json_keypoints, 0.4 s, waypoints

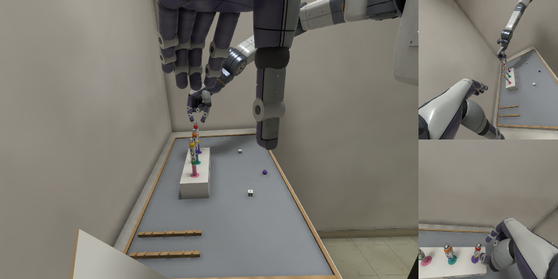R 554 -354 193, 15 34 -93, 92 -40 0, 15, tips 15 26 125, 15 68 126, 6 43 74, -10 40 66, -22 39 60. L 478 151 364, 11 -23 -97, -40 88 -26, 96, tips 15 12 123, 21 -106 124, 4 -106 125, -13 -107 122, -28 -104 102. Base. Camera 493 349 408, 3 -92 -39, -100 -1 -7
{"right": {"points": [535.5, -394.8, 303.9, 538.1, -346.6, 192.7, 569.9, -360.6, 192.8], "thumb": [14.8, 25.9, 124.5], "index": [15.1, 67.9, 126.0], "middle": [6.2, 43.3, 74.4], "ring": [-9.9, 40.1, 66.3], "little": [-21.7, 39.1, 59.7]}, "left": {"points": [465.0, 178.6, 479.5, 454.9, 201.8, 348.6, 501.2, 99.7, 378.4], "thumb": [15.0, 12.0, 123.1], "index": [21.1, -105.7, 124.2], "middle": [4.0, -106.2, 125.3], "ring": [-12.5, -106.9, 121.5], "little": [-28.1, -104.4, 102.2]}, "base": [0.0, 0.0, 0.000]}

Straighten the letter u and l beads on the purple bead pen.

{"right": {"points": [542.4, -379.9, 264.5, 544.8, -331.7, 153.3, 576.6, -345.7, 153.4], "thumb": [14.4, 25.7, 124.7], "index": [14.9, 67.7, 126.0], "middle": [6.1, 43.5, 74.7], "ring": [-9.9, 40.2, 66.5], "little": [-21.5, 39.1, 59.7]}, "left": {"points": [465.7, 178.8, 479.2, 455.7, 201.9, 348.3, 502.0, 99.8, 378.1]}, "base": [0.0, 0.2, 0.000]}
